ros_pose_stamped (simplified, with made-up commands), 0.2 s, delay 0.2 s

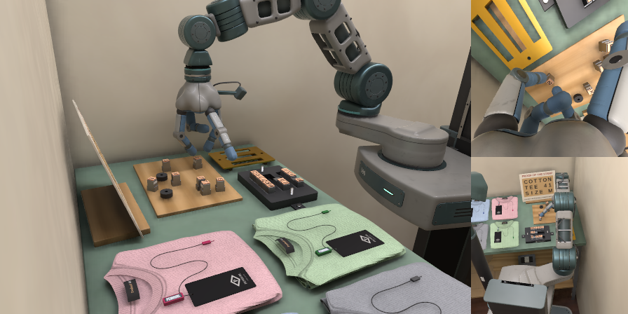R 583 -77 63, -1 0 -100, 89 47 -1, 22, tips 0 -20 158, 126 0 136, 0 20 157, 23 0 98. Base. Camera 650 702 353, -18 -91 -37, -98 19 2
pose: {position: {x: 0.5828, y: -0.0767, z: 0.0633}, orientation: {x: -0.517, y: -0.856, z: 0.001, w: 0.006}}
gripper: {position: 0.0215}
thumb: {thumb_x: 0.0000, thumb_y: -0.0203, thumb_z: 0.1577}
index: {index_x: 0.1262, index_y: 0.0000, index_z: 0.1358}
middle: {middle_x: 0.0000, middle_y: 0.0202, middle_z: 0.1574}
ring: {ring_x: 0.0234, ring_y: 0.0000, ring_z: 0.0980}
base: {forward: 0.0000, left: 0.0000, turn_left: 0.000}

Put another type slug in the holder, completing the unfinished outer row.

pose: {position: {x: 0.5881, y: -0.0791, z: 0.0604}, orientation: {x: -0.515, y: -0.857, z: 0.000, w: -0.001}}
gripper: {position: 0.0218}
thumb: {thumb_x: 0.0000, thumb_y: -0.0211, thumb_z: 0.1578}
index: {index_x: 0.1263, index_y: 0.0000, index_z: 0.1357}
middle: {middle_x: 0.0000, middle_y: 0.0201, middle_z: 0.1575}
ring: {ring_x: 0.0233, ring_y: 0.0000, ring_z: 0.0979}
